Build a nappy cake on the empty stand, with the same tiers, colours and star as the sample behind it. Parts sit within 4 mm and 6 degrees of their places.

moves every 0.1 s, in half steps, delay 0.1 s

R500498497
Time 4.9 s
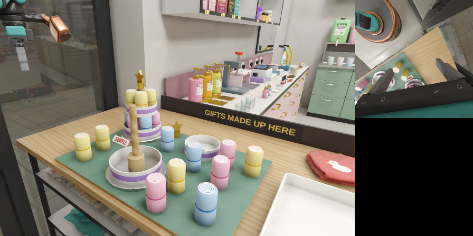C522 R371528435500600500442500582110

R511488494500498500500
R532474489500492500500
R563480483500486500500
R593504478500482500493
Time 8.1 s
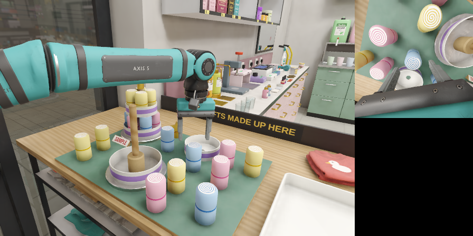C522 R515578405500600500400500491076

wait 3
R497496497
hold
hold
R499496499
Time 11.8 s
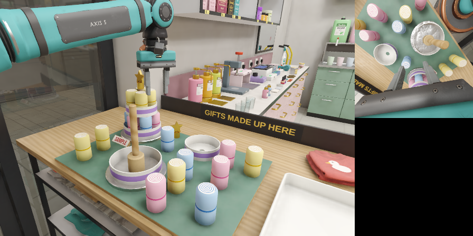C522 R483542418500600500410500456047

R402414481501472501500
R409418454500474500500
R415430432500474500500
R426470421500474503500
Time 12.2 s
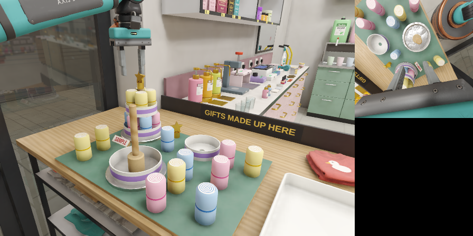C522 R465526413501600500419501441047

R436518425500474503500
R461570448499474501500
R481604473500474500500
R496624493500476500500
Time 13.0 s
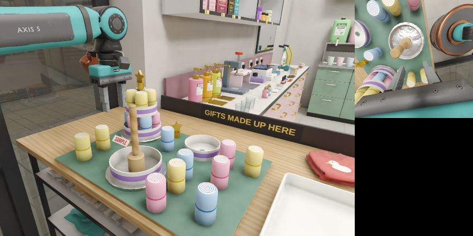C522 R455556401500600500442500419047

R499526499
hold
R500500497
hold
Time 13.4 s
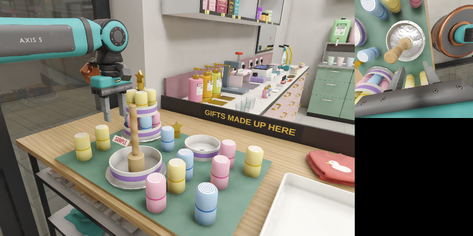C522 R455559401500600500443500418047

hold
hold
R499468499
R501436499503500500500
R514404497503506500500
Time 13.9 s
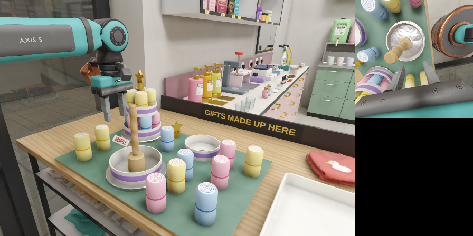C522 R455556401500600500443500418047

R532398492500514500504
R566420489500522500500
R599454484500526500510
R618490481500530500500
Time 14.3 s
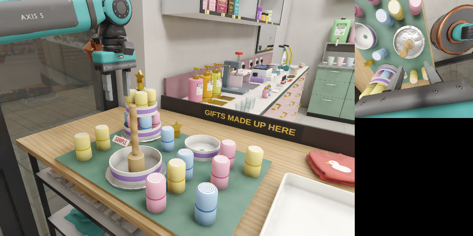C522 R463540400500600501435501424059

R625512479499532499508
R625524479499532499500
R624530478499532499508
R620540479499532499500
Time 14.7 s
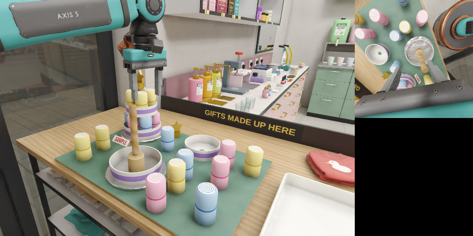C522 R486542397499600501422500438075

R610554481499534499500
R590578484499532499500
R566596489501532499500
R535610492501528499500
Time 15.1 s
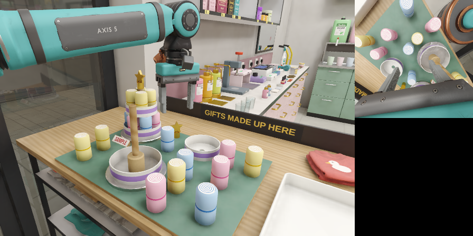C522 R504552394499600500411500454076

R513610496501526499500
R500596497499520499500
R497572500499514499500
R497542500500508500500
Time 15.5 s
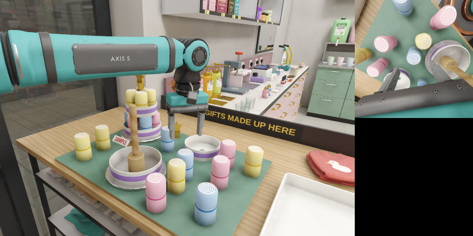C522 R508572393500600501405500469076

R497518500501504499500
R499504499
hold
hold
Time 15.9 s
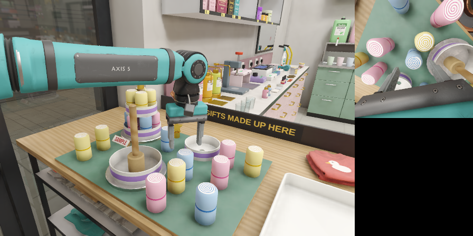C522 R508578393500600501404500473076

hold
hold
R499514499
R497532497
R497546497499500501500
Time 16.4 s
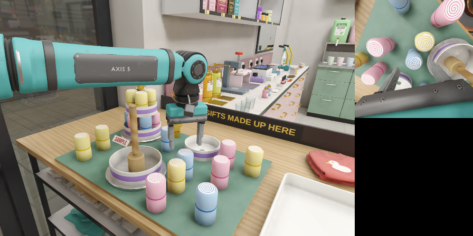C522 R508578394500600501404501473076

R499546499
R499538499
R499526499
R499514499
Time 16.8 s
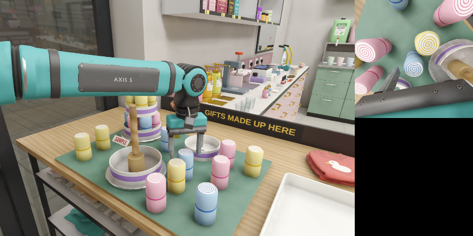C522 R508587393500600500404500473076

hold
hold
R499496499500500500471
hold
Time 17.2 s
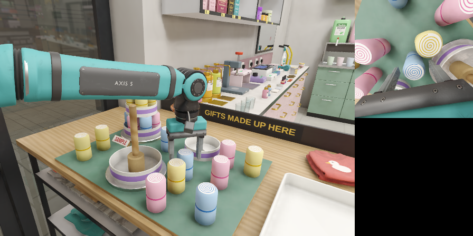C522 R508589393500600500404500473076

hold
R499498499
R499494499
R499468499
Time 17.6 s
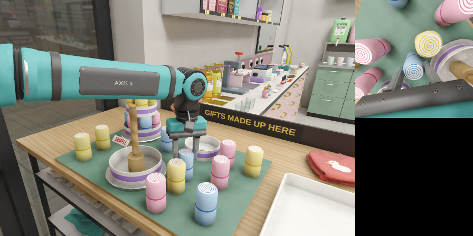C522 R508589393500600500404500473050

R499436499
R499404499
R499384499
R499372499
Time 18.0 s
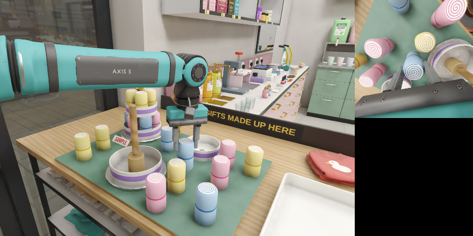C522 R508577393500600500404500473050

R497370500
R491372497500496500500
R483374498500490500500
R459382494500484500500
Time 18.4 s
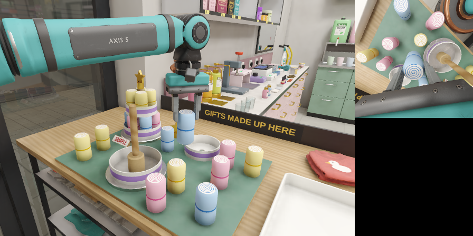C522 R508554393500600500404500472050

R433396491500480500500
R406414488500478500500
R394428487500476500500
R385440490500476500500
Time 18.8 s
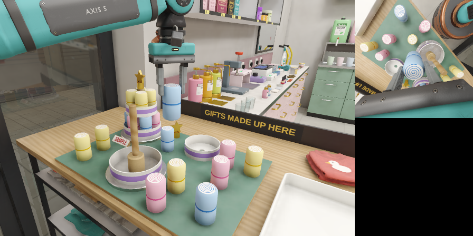C522 R492534392500600500409500458050

R384444494500476500500
R381448502499474501500
R384448514500474503500
R390456533500474503500
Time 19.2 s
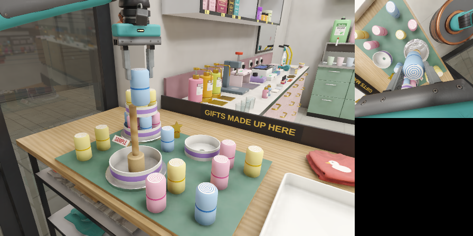C522 R474525391501600500416500445050

R402472550501474501500
R425520550500474500500
R450572538501474501500
R473610519501476501500
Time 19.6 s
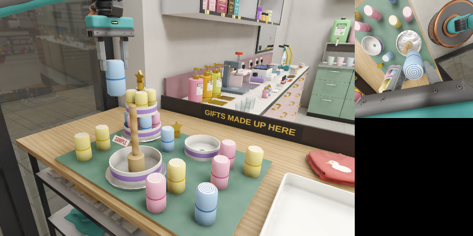C522 R456526401500600500428500430050

R489622506501476501500
R496620499500478500500
R500614497500480500500
R500594497500484500500
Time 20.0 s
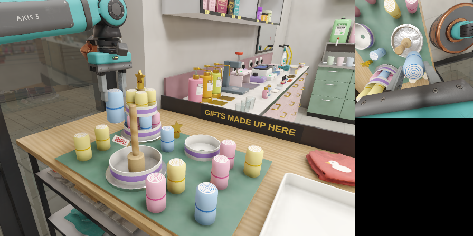C522 R455549402500600500439500421050

R500570497501488501500
R499540499
R499518499
hold
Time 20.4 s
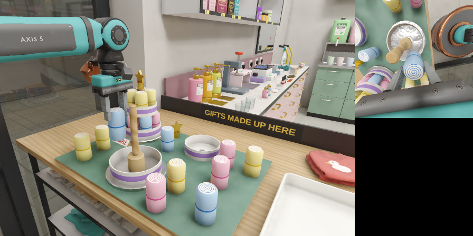C522 R455559401499600500443500418050

hold
hold
R499518499500500497500
R499540499
R499560499
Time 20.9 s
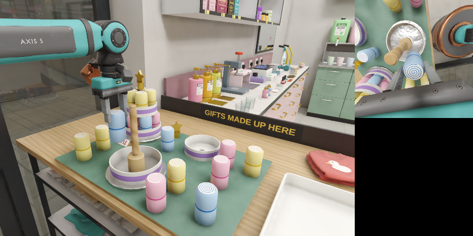C522 R455563402500600500443500418050

R499568499
R497574497
R497572497
R499566499
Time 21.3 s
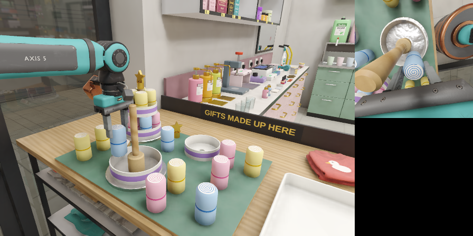C522 R455576402500600500443500418050

R500556497
R500542497
R499528496
R499514499
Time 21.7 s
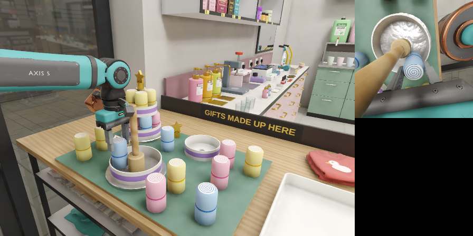C522 R455585401500600500443500418050

hold
hold
R499498499500500500510
R499498499500500500507
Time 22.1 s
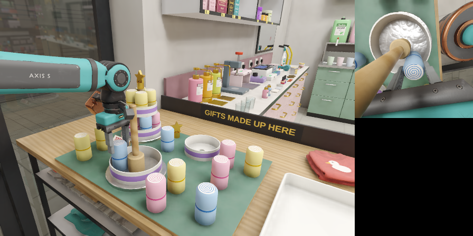C522 R455586402500600500443500418050

hold
hold
R499494499
R499468499
R500436497
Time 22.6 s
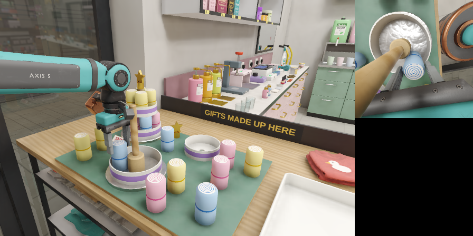C522 R455586402500600500443500418057

R500402497
R500382497
R499370499
R500368497
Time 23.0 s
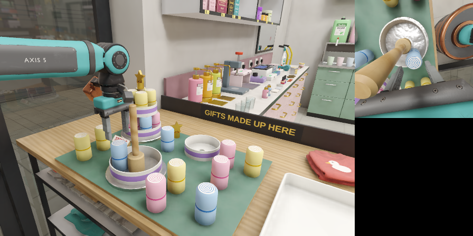C522 R455568402500600500443500418057

R508370497501506499500
R523380494500514500500
R556418488500524500500
R592462480500530500506
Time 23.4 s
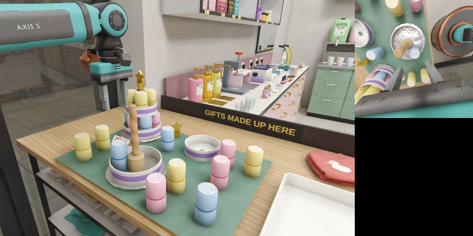C522 R456547401501600501441501420057

R614506474500534500500
R620532471500538500505
R617548471500540500500
R615552472499540499504
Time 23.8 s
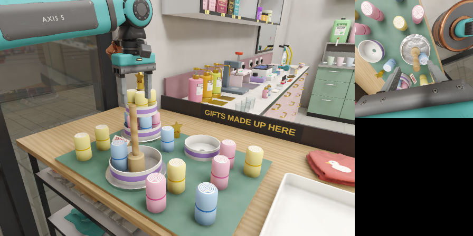C522 R475545397500600501425500434068

R615554472499540499500
R615554472500542497504
R615556472500542497500
R615554472500542497500
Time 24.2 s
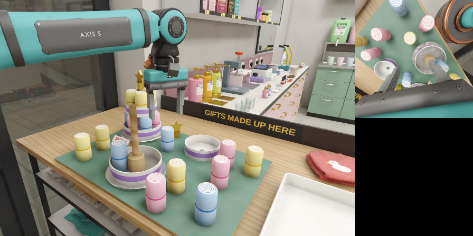C522 R499556392500600500409500459076

R616554475499540499500
R616554475500538500500
R610554475500534500500
R600554477500532497500
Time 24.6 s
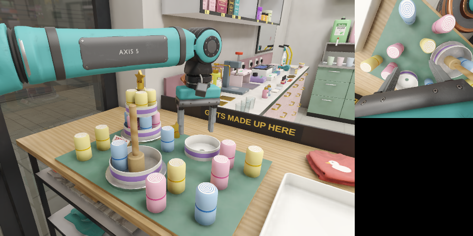C522 R518565388500600500402500480076

R573554482500524497500
R546550489500518497500
R520532494
R507514498499504499500
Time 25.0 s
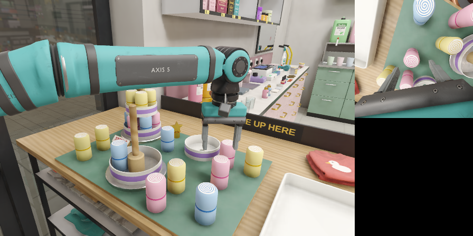C522 R534577384500600500400500498076

R499502499500502500500
hold
R499498499
hold
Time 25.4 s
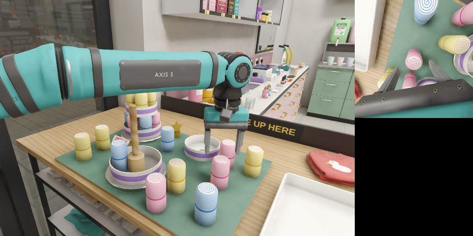C522 R534578384500600500400500500076

hold
R497516500
R494534500500498500500
R497546500
R497544500
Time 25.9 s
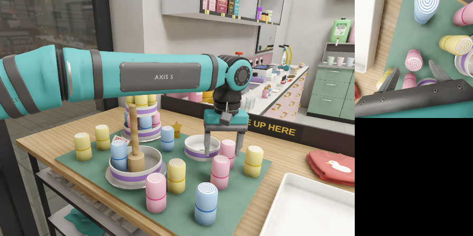C522 R534581384500600500400500499076

R499536499
R497526500
R497514500
hold
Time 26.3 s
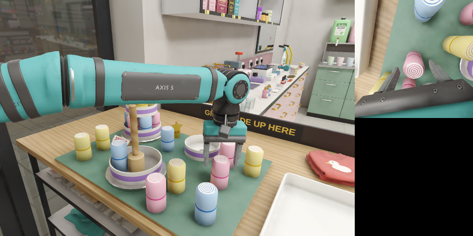C522 R534589384500600500400500499076

hold
R499498499500500500471
hold
hold
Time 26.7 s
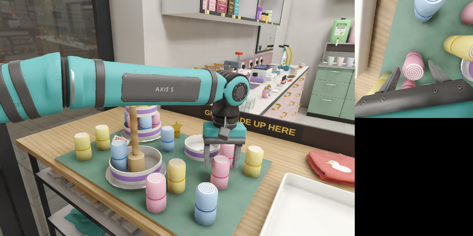C522 R534589384500600500400500499052

hold
R497492500
R497468500500500500497
R493438504
R472422523501502499500
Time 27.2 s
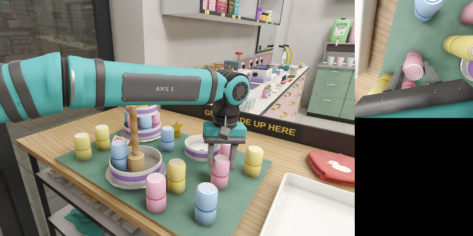C522 R534586384500600500400500499050

R444424546
R421440568500504500500
R410456580
R405468584500504500500
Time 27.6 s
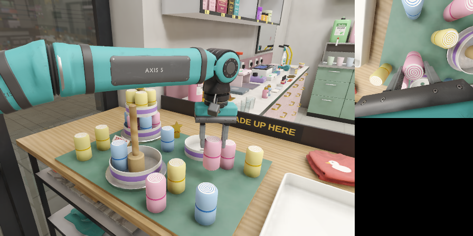C522 R524574393500600500400500500050

R404470582500504500500
R401470580500504500500
R401472577501504501500
R394472567501504501500
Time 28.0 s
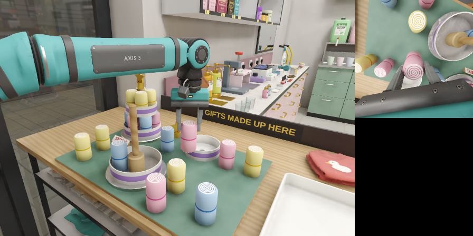C522 R507569409501600500400501503050

R389470554501504501500
R380468532500504500500
R379470511
R380472487501504501500
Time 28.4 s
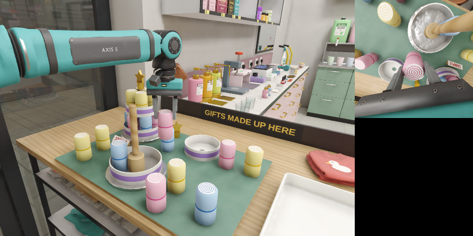C522 R486564418501600499400501505050

R388476470
R407482466
R430486472500502500500
R460490484
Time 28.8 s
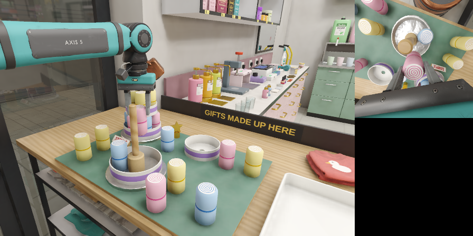C522 R466560414500600500400500507050

R480494492
hold
hold
hold
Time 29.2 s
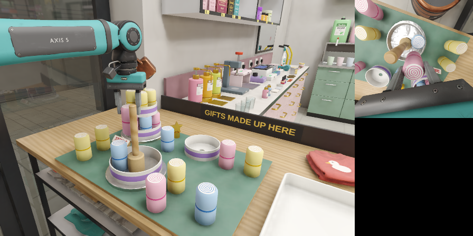C522 R463559413500600500400500508050

hold
hold
R500496497
hold
hold
R499498496
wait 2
R499518499
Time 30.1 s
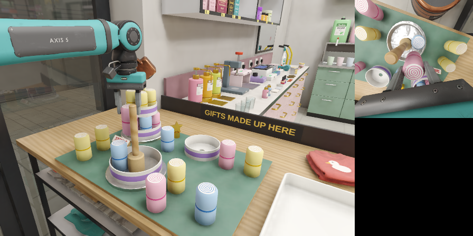C522 R463559412500600500400500508050

R500540500500500503500
R500560500
R500568497
R497572497
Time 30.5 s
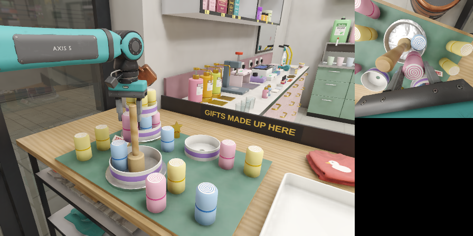C522 R463569413499600500400499508050

R497572497
R499566499
R500558497
R500542497
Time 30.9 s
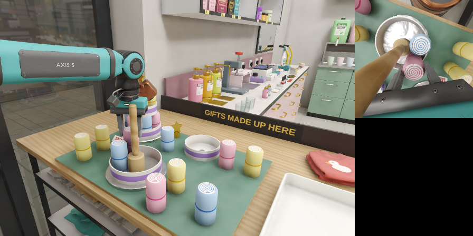C522 R463581413499600500400499508050

R500530497
R499514499
R499504499
hold
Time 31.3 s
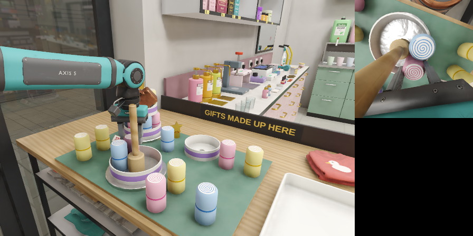C522 R463586413499600500400499508050

hold
R499498499500500500507
hold
hold
hold
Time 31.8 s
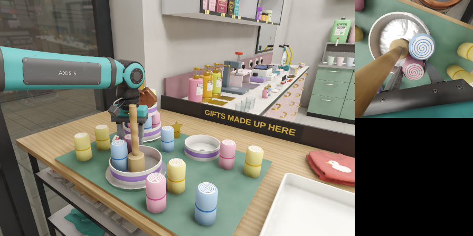C522 R463586413499600500400499508057

R500480497
R500450497
R507416498500508497500
R517392497500520497500
R544404503500532500508
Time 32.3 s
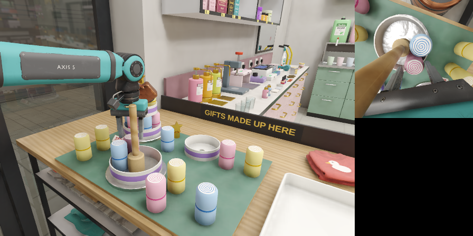C522 R463579413499600500400499509057

R579444513501540501500
R600490535500544500509
R599516562500546500500
R582524585500546500500
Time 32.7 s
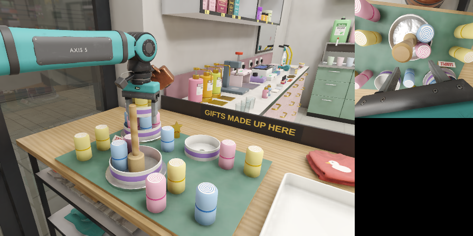C522 R478567417499600500406499535074

R568528599501544499500
R554532591500538497500
R537540569500528497500
R522536541501518499503
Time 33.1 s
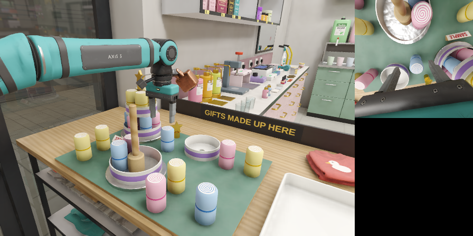C522 R490573434500600500419500559074

R509522517
R503508503
hold
R500500497500500500500
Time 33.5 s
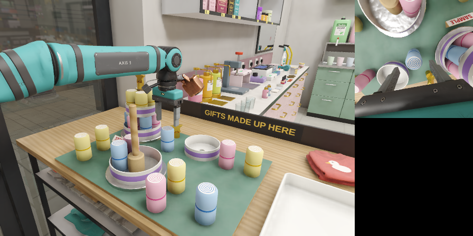C522 R492578438500600501423500563077

hold
hold
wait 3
R499514499
R499532499
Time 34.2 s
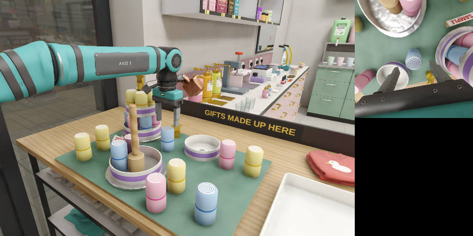C522 R492579438500600500423500563077

R499546499500502500500
R499546496
R499536496
R500526497
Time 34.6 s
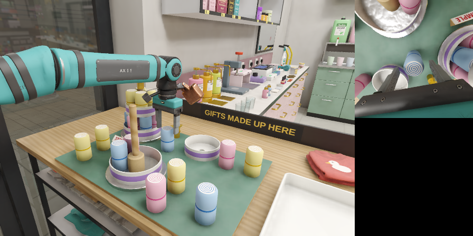C522 R492586438500600500423500564077

R499514499
hold
hold
R500496497500500500470
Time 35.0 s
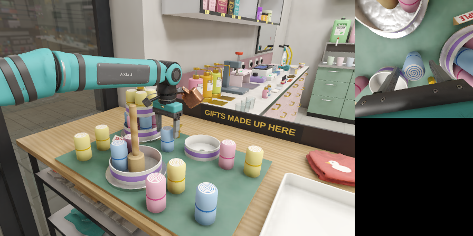C522 R492589438500600500423500564077

R500496497
hold
hold
R499492499
